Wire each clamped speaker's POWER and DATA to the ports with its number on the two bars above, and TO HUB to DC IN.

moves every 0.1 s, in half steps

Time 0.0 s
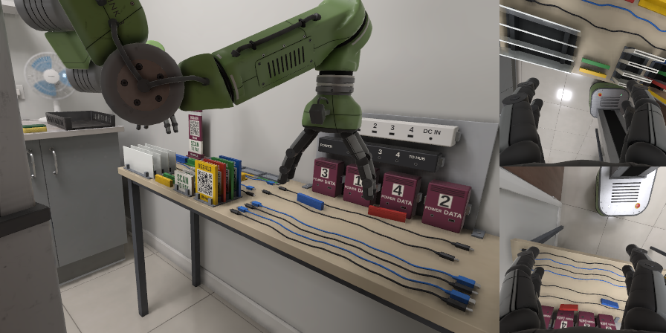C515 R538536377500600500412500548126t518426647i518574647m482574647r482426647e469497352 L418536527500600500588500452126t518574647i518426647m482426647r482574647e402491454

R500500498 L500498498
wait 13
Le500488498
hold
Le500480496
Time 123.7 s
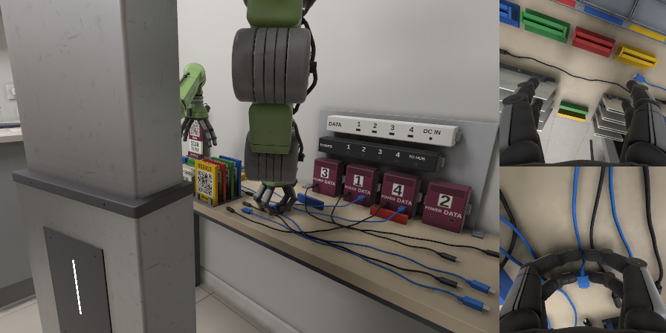C515 R525588461499600502411500455000t519492631i518508631m482516631r482484631e515527384 L451552550500600502589501454126t518574647i518426647m482426647r482574647e437519479

Rt500504500i500500499
hold
Rt500505499i500500499
hold
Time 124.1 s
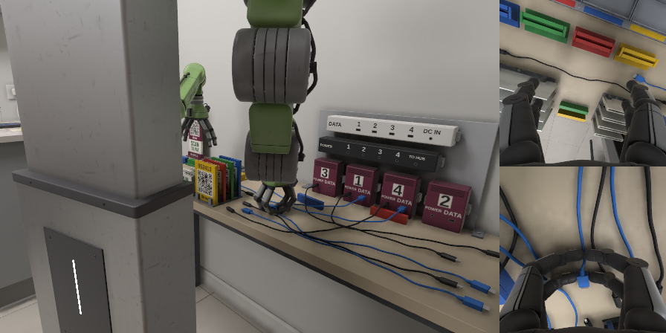C515 R525588461499600502411500455000t519495631i518510631m482516631r482484631e515527384 L451552550500600502589501454126t518574647i518426647m482426647r482574647e437519479

Rt500503497i500494497m500494497r500506497
Rt500510491i500481488m500482489r500519489
Rt500517484i500472477m500472479r500528479
Rt500520482i500469473m500471477r500530476
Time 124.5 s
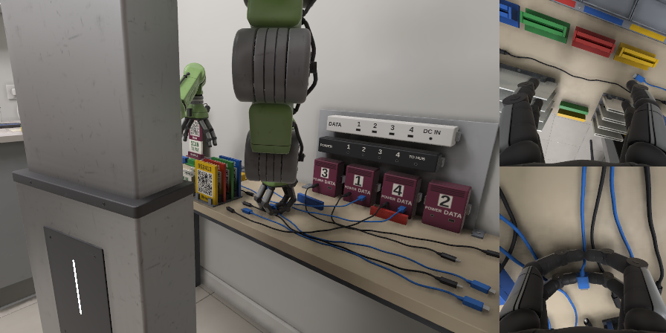C515 R525588461499600502411500455000t519496630i518509630m482513629r482486629e515527384 L451552550500600502589501454126t518574647i518426647m482426647r482574647e437519479

Ri500470474m500472479r500529478
Rt499519483
hold
hold
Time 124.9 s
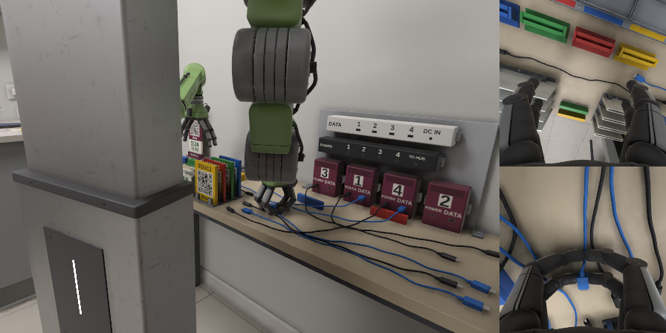C515 R525588461499600502411500455000t518496630i518509630m482512628r482486629e515527384 L451552550500600502589501454126t518574647i518426647m482426647r482574647e437519479

hold
hold
R502474498500502500500
R506448499500508500500
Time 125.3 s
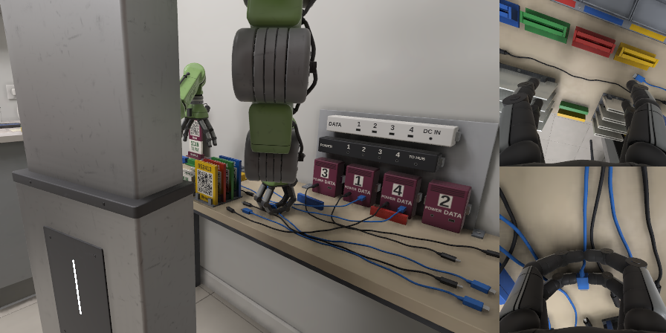C515 R525586461499600501411500455000t518496630i518509630m482512628r482486629e515526384 L451552550500600502589501454126t518574647i518426647m482426647r482574647e437519479

R520438504500524500500
R537444507500540500500
R543458508500550500500
R543474512500552500500
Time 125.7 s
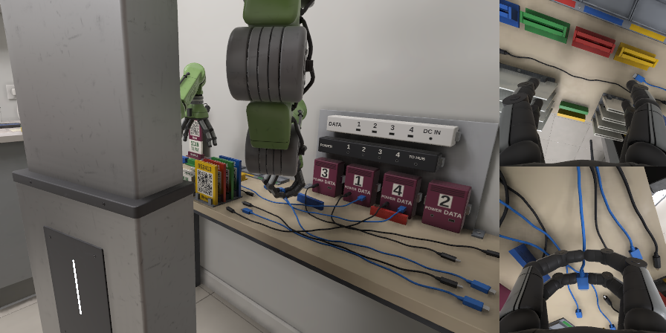C515 R532575463500600502402500480000t518496630i518509630m482512628r482486629e515524387 L451552550500600502589501454126t518574647i518426647m482426647r482574647e437519479

R541486514500552498500
R539492515500552498500
R540492517500552500500
R540494519500552500500
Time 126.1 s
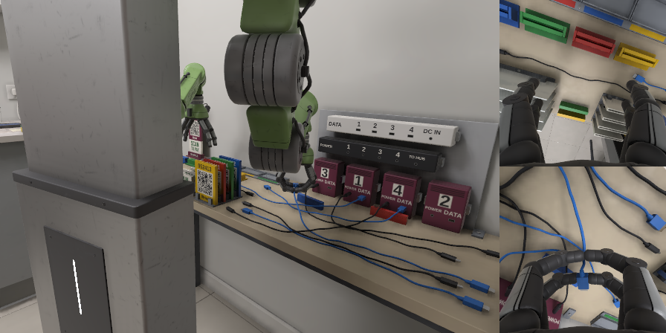C515 R541572467501600502402500519000t518496630i518509630m482512628r482486629e518524393 L451552550500600502589501454126t518574647i518426647m482426647r482574647e437519479

R542498520500552500500
R546502526500552498500
R553514537502552500500
R560526549504548500500
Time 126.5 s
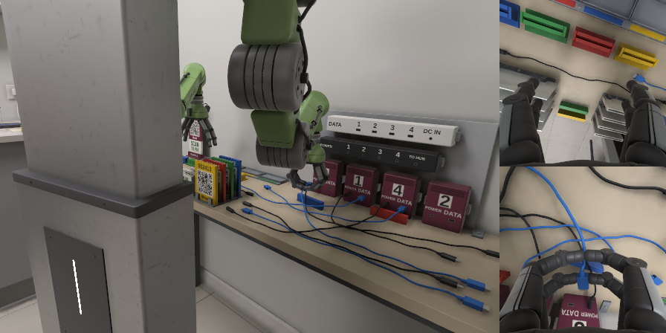C515 R551574473501600501417500555000t518496630i518509630m482512628r482486629e522524401 L451552550500600502589501454126t518574647i518426647m482426647r482574647e437519479

R559532553506534501500
R551532550508520503500
R538526539508508503500
R524518526506502501500
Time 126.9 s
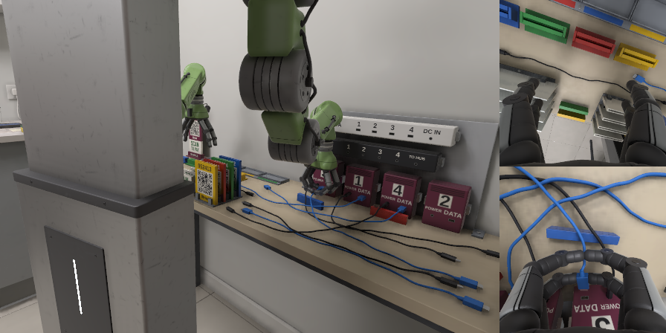C515 R562581484499600505428496570000t518496630i518509630m482512628r482486629e529524411 L451552551500600502589501454126t518574647i518426647m482426647r482574647e437519479

R513508511
R502502502
hold
hold
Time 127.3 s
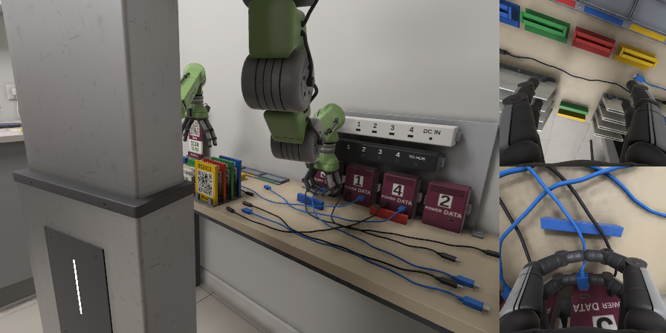C515 R563582486499600506428495570000t518496630i518509630m482512628r482486629e530523412 L451552550500600502589501454126t518574647i518426647m482426647r482574647e437519479

hold
R505496506
R509494511
R509496509
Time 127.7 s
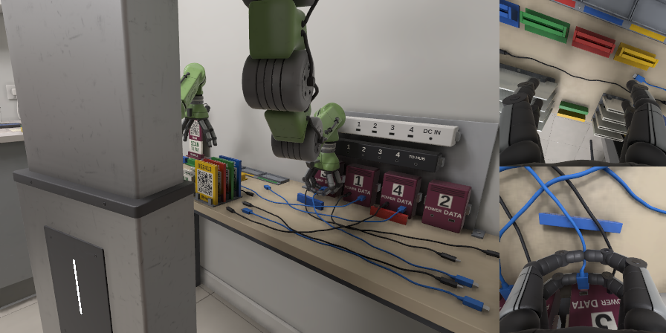C515 R564581487499600506428495569000t518496630i518509630m482512628r482486629e530523414 L451552550500600502589501454126t518574647i518426647m482426647r482574647e437519479

R506500505
R504502504
R504502504
R504500504502500498500
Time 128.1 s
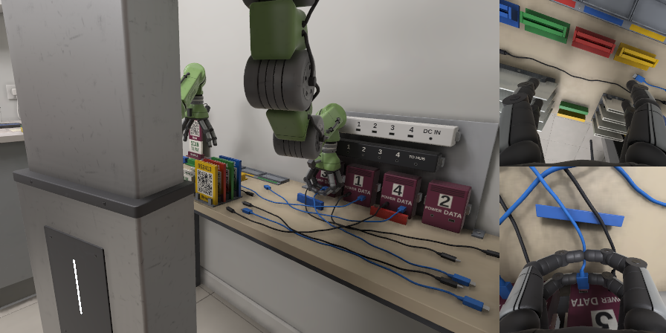C515 R565582489499600506428495569000t518496630i518509630m482512628r482486629e531522415 L451552550500600502589501454126t518574647i518426647m482426647r482574647e437519479

R504498504
R506496503504500498500
R509494507504500496500
R509496509504500496500
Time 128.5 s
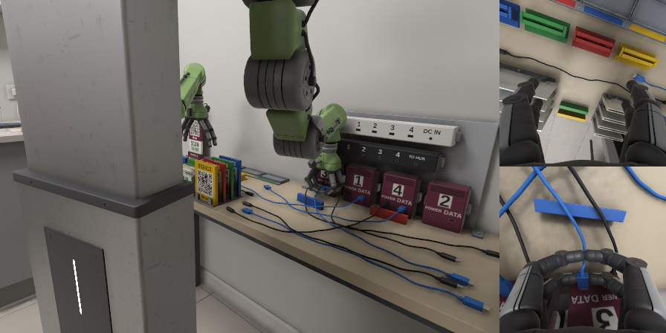C515 R566582489501600508428495569000t518496630i518509630m482512628r482486629e531522415 L451552550500600502589501454126t518574647i518426647m482426647r482574647e437519479

R511494511
R515494515
R516492517502500498500
R516492517m500473481
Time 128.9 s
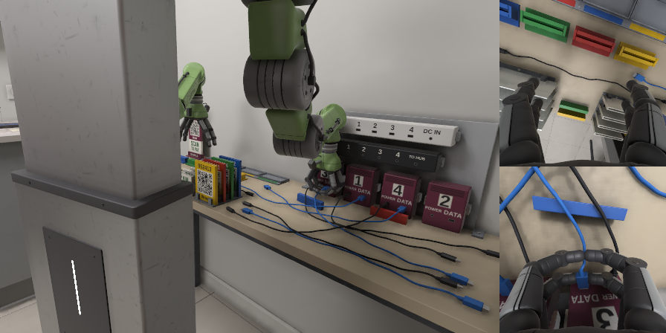C515 R567582490502600508428495570000t518496630i518509630m482512628r482486629e531522416 L451551550500600503589501454126t518574647i518426647m482426647r482574647e437519479

hold
hold
R518492519
R520490520
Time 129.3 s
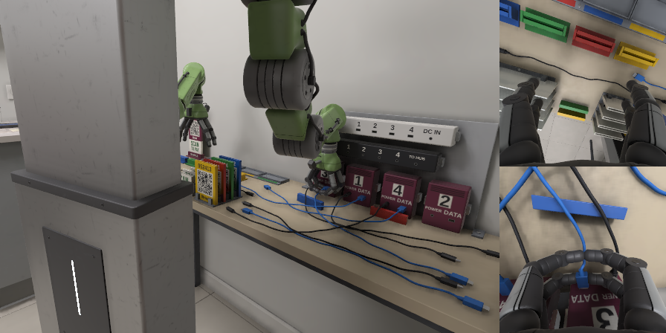C515 R567582491503600509428496570000t518496630i518509630m482512628r482486629e532522416 L451551550500600503589501454126t518574647i518426647m482426647r482574647e437519479

Rm500472479
hold
hold
hold
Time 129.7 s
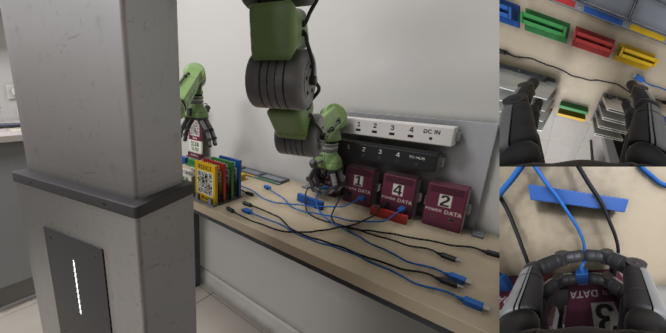C515 R568582491502600509428496570000t518496630i518509630m482512629r482486628e532522417 L451552550500600502589501454126t518574647i518426647m482426647r482574647e437519479

R513492511
R515492515
hold
hold
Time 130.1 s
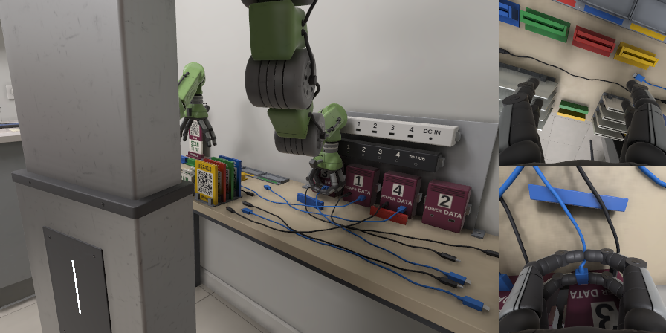C515 R568582492502600509428496570000t518496630i518509630m482512629r482486628e533521418 L451552550500600503589501454126t518574647i518426647m482426647r482574647e437519479

hold
R518492517
R520492518
R520490518
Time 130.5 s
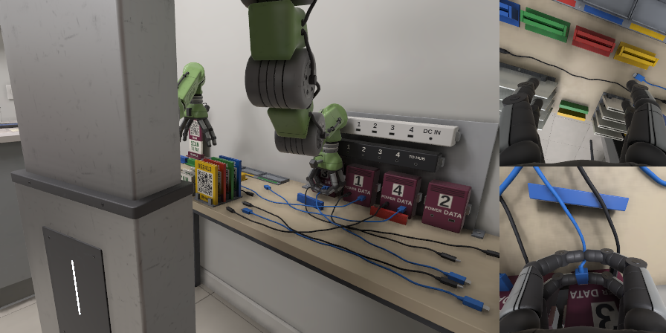C515 R568582492502600509428495570000t518496630i518509630m482512628r482486628e533521418 L451551550500600503589501454126t518574647i518426647m482426647r482574647e437519479

hold
hold
R513494511502500498500
R508496505504500496500
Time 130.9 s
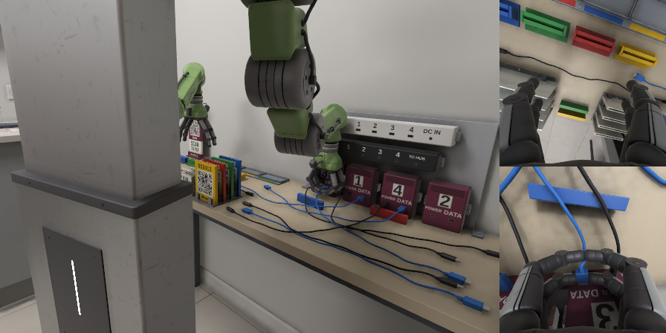C515 R568582492503600509428496570000t518496630i518509630m482512628r482487628e532521417 L451552550500600503589501454126t518574647i518426647m482426647r482574647e437519479

R506500503509502493500
R506502503513502489500
R506504503515504485500
R506504503515504485500
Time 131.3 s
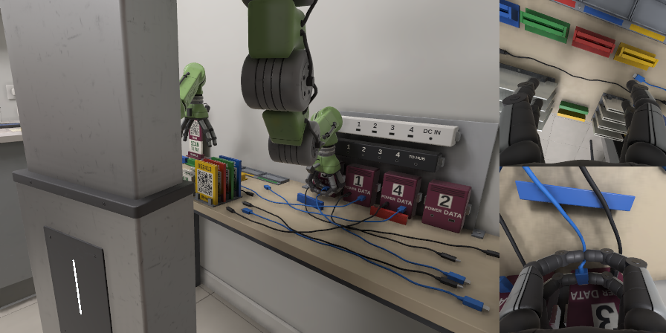C515 R568583492512598519430495571000t518496630i518509630m482512629r482487628e529525411 L451552550500600502589501454126t518574647i518426647m482426647r482574647e437519479

R508502505509502489500
R511500509
R513498511
R515496515
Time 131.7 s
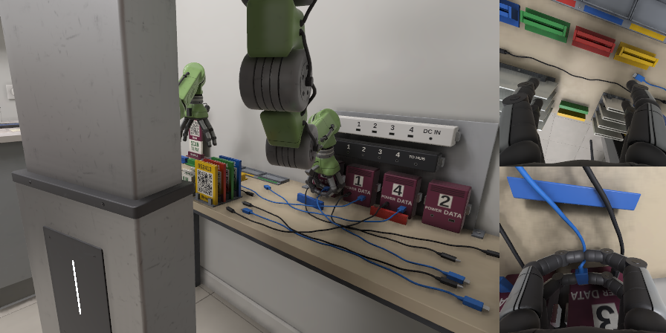C515 R569583492515597521429495571000t518496630i518509630m482512629r482486628e527526409 L451552550500600503589501454126t518574647i518426647m482426647r482574647e437519479

R518496517
R519494516
hold
hold
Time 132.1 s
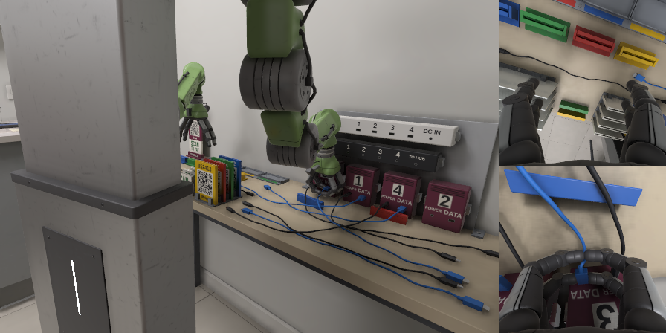C515 R569583493514597521429495570000t518496630i518509630m482512629r482486628e528526410 L451552550500600503589501454126t518574647i518426647m482426647r482574647e437519479

hold
R515494513500502498500
R513494511t500519484i500471475m500473479r500529480
R509494507t500512489i500478483m500479486r500522486
R504494502t500498497i500495495m500493496r500508497
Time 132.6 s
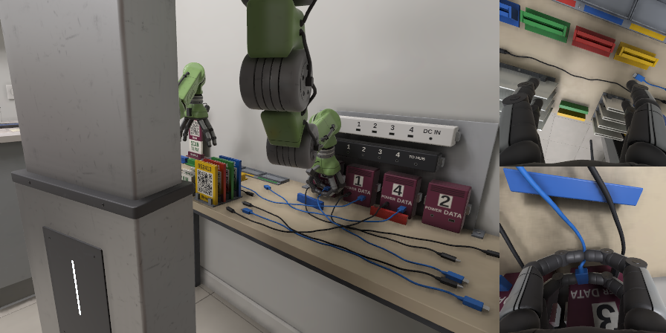C515 R570583493515596522429495571000t518496630i518509630m482512629r482486628e528526410 L451552550500600502589501454126t518574647i518426647m482426647r482574647e437519479

R502494500t500487500i500508500m500505501r500496501
R502494498t500486501i500511501m500506502r500495502
Rt500488502i500513502m500507501r500495502
R498492498t500496501i500507501m500506501
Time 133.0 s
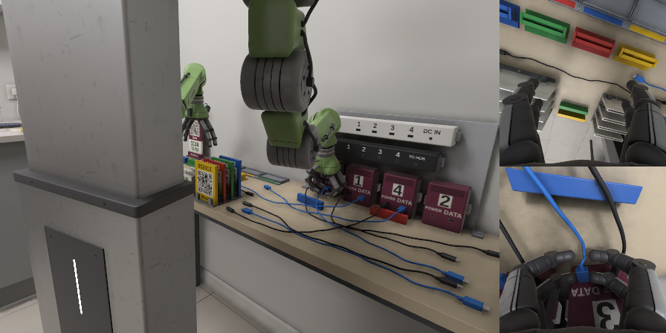C515 R570583493515596522430495571020t518481630i518517630m482516630r482482630e527526409 L451552551500600502589501454126t518574647i518426647m482426647r482574647e437519479

R489474487492498505500i500502500m500505501r500499500
R480454474485498511500m500504501
R476452450473502518500m500500501
R475462426468510521500i500499500m500498500e511470507 Le500500502
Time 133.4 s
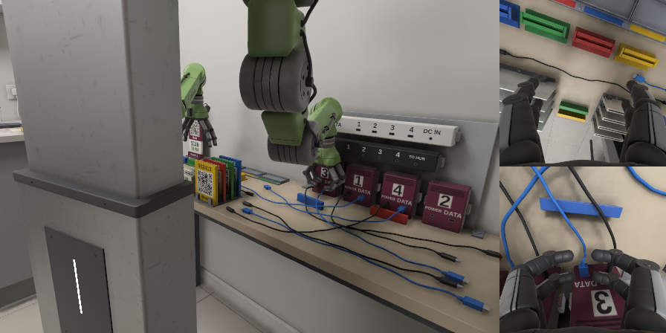C515 R566575487508599511430498571023t518481631i518520630m482521631r482481630e528524410 L451552550500600502589501454126t518574647i518426647m482426647r482574647e437519479

R493476402477526516500
R512486387491542509500
R528494379496550502500
R536496380498552500500
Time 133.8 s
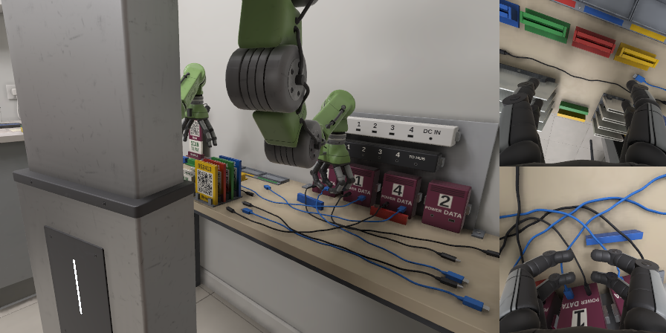C515 R568572465502600501451500587022t518481631i518519630m482519631r482481630e526524399 L451552550500600502589501454126t518574647i518426647m482426647r482574647e437519479

R542500384498550500500
R544500386498550500500
R546502386498550500500
R546502384498550500500
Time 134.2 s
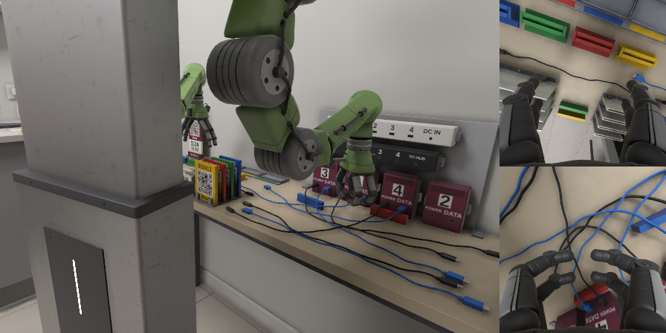C515 R576572444502600501481499598022t518481631i518519630m482519631r482481630e521526388 L451552550500600502589501454126t518574647i518426647m482426647r482574647e437519479

R546502384498550500500
R544502384498548500500
R542504382496550500500
R540504382496550500500
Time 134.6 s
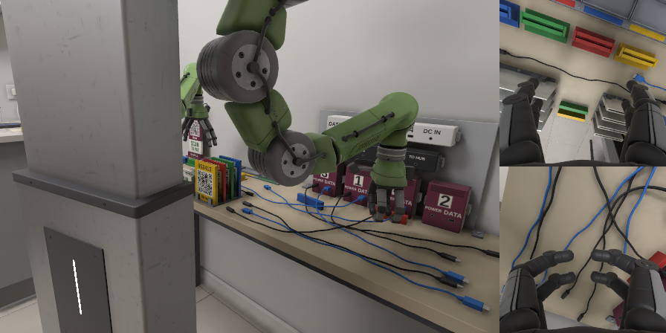C515 R587572416501600500522500598022t518481631i518519630m482519631r482481630e518526383 L451552550500600502589501454126t518574647i518426647m482426647r482574647e437519479

R534508381498550498500
R526514383498550498500
R517524394498546500500
R510532413498540500500
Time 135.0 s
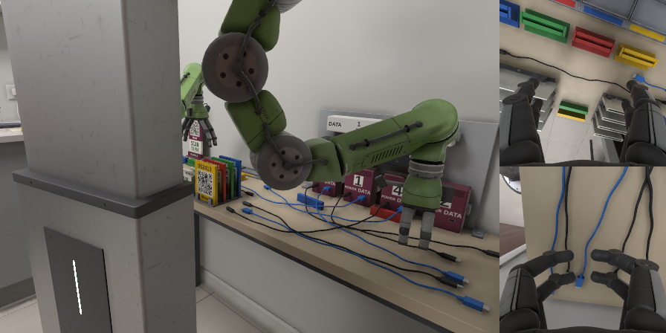C515 R593575393501600500555500584022t518481631i518519630m482519631r482481630e517527382 L451552550500600502589501454126t518574647i518426647m482426647r482574647e437519479

R507538441498526498500
R503536470498514498500
R501522488
R497510494
